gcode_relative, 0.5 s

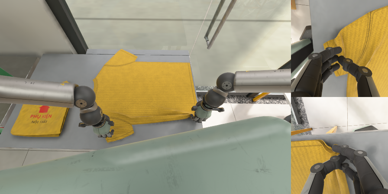R 308 -348 39, 0 0 -100, -98 21 0, 0, tips 0 5 138, 23 -7 141, 0 15 150, -23 -7 141. L 320 145 73, 1 0 -100, 98 -20 1, 0, tips 0 5 143, 23 -4 146, 0 -9 148, -23 -5 146. Base. Head -11 62. Camera 117 -14 753, 46 -9 -88, -20 -98 0

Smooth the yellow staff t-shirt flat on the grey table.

T1 M100 (thumb) 0.0 0.9 -0.7
T2 G91 G1 X-0.2 Y-1.1 Z-6.9 A0.1 B0.6 C0.0 S9.1
T2 M100 (thumb) 0.0 9.7 1.9
T2 M100 (index) 0.0 -6.9 1.0
T2 M100 (middle) 0.0 -5.6 0.8
T2 M100 (ring) 0.0 -6.3 0.9
